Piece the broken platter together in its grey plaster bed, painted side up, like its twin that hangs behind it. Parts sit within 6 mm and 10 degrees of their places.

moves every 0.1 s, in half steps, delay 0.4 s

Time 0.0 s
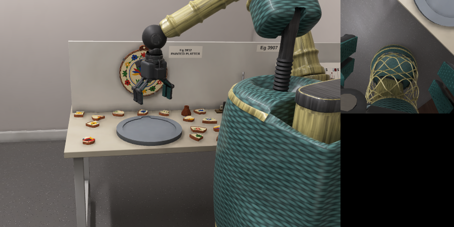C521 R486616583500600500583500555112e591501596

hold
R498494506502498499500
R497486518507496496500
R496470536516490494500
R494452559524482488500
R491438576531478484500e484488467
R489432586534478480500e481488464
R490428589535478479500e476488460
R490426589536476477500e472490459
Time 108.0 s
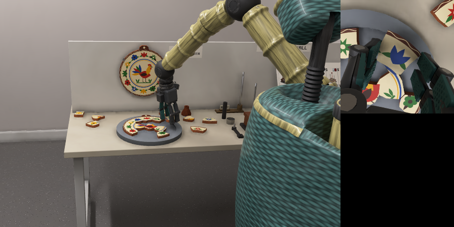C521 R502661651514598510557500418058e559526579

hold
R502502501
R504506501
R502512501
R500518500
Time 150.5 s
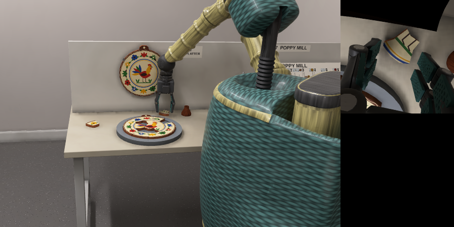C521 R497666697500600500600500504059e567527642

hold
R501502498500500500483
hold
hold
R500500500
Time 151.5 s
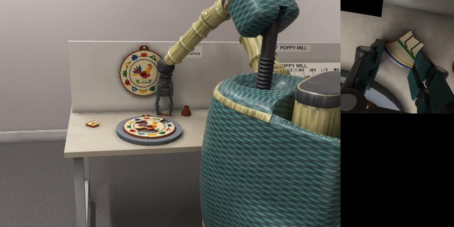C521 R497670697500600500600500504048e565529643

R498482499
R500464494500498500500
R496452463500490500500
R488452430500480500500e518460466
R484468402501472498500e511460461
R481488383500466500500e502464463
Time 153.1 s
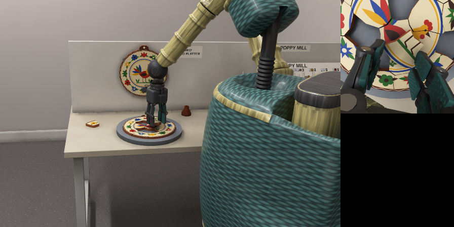C521 R488660639500600501580499560048e564511622

R498498499500500500500
hold
R500500500
hold
R500500500
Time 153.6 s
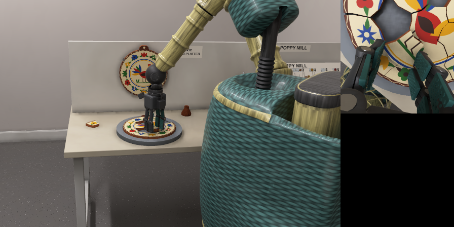C521 R487662631500600500575500567048e560510619

R500504500
R500508500
R502512499
R502512499
R500510500
R498506499
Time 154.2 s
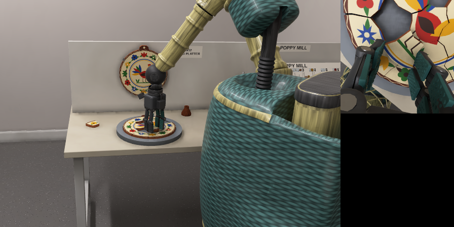C521 R486663631500600500575500567048e559510619

hold
hold
R500500500500500500510
R500500500500500500506
hold
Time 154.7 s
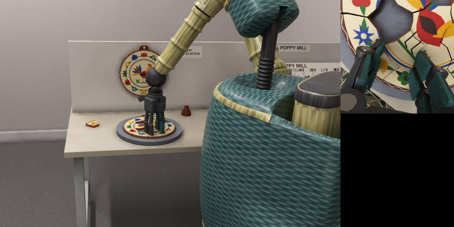C521 R487666631500600500575500567048e557511620

hold
R500496500
R496484501500496500500
R483474508500486500500
R452478522500466500500
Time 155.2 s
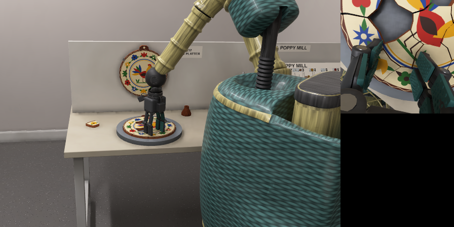C521 R487666631500600500575500567054e557511620

R422488534500446500505e494548560
R405498544500432500500
R399502549500426500500
R395502548500424500500
R394504545501424502500
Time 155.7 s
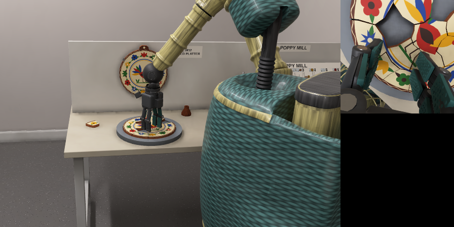C521 R482661633500600500565500576054e559513623

R395504548501424502500e458582548
R397504548499426502500e453584543
R395504548499426502500e445584533
R396504544501426502500e440580521
R403506542501430502500e439576510
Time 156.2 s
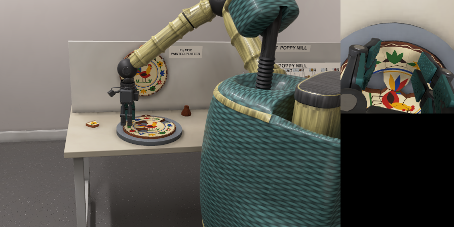C521 R454662645501600500501500600059e550532640

R418508535501442502500e445566503
R449518521501464502500
R475520508501482502500
R491510502
hold
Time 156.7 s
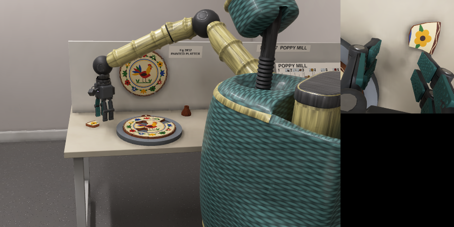C521 R426663658501600499436501577059e535556648

hold
hold
R499510498
R497518497
R496520499
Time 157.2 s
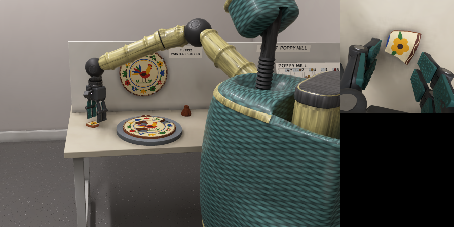C521 R418666661500600500423501564059e529563648

R498516499
hold
R501502498500498500483
hold
hold
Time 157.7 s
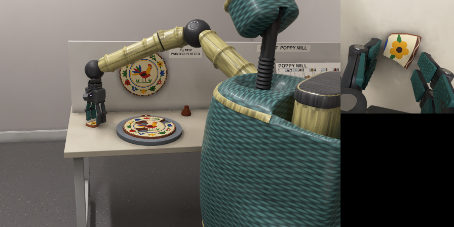C521 R418669661500600500423500564059e528564648

hold
hold
R500500500500500500492
hold
hold
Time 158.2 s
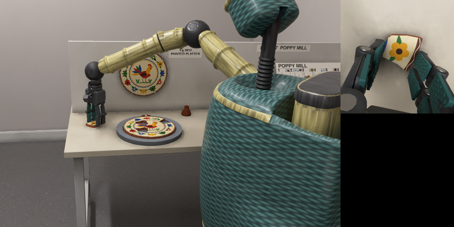C521 R418670661500600500423500563048e528565648

R500498500
R500486500
R502470499500504500500
R521452498500514500500
R549444497500526500500e548448505
R582462498500544500500e570440509
R604488498500560500500e581436508
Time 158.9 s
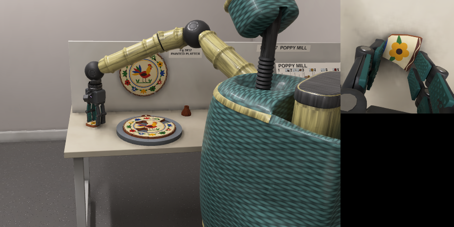C521 R418669661500600500423500563048e528564648

R615500497498568499500e584438505
R618498495499568498500e582438498
R618498495499566498500
R615498497499566498500
R617500497499568498500
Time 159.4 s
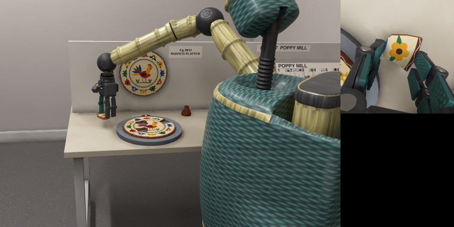C521 R434660661499600501448499585048e543550649

R618500495501568498500e571444476
R618498495501568498500
R615500497499566498500
R609500497499562498500
R598502498501556498500
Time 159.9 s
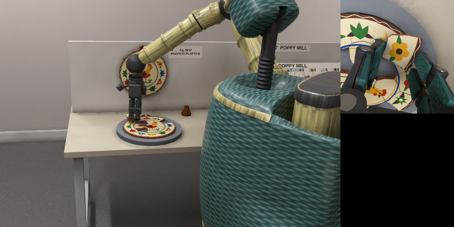C521 R467660660499600500510500599048e564533646

R567510498501540498500
R536516498501522498500
R512512501
hold
hold
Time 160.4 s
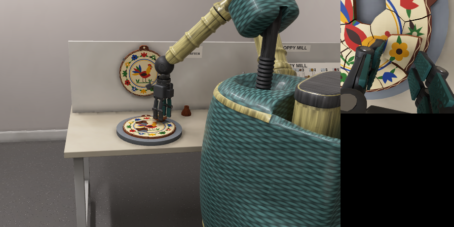C521 R497660660499600500565500576048e581519637

hold
hold
hold
R498502499e506506508
R498506499500502500500e502508509
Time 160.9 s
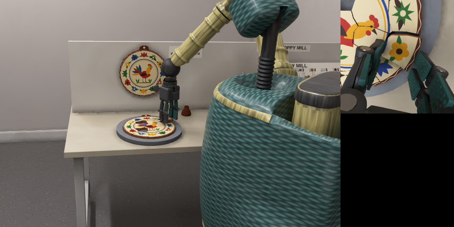C521 R502662660500600500572500569048e581517636

R499510502e495506505
R500512500e493504504
R499510498e493504504
R500508500e495502503
R500504500e498502501
